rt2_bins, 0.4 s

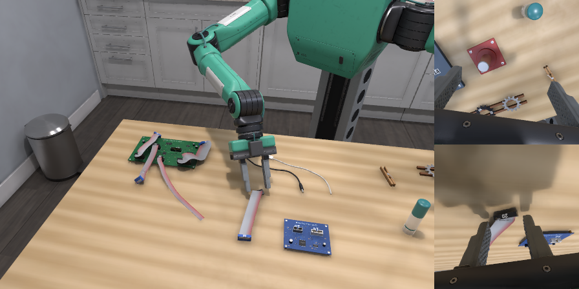R 698 170 29, 33 52 -79, -83 55 2, 42. L 464 523 188, 0 0 -100, 0 -100 0, 110. Camera 1176 502 603, -56 -56 -61, -70 71 -1

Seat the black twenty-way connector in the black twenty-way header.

0 128 128 121 138 120 133 159 128 128 128 128 128 128 0
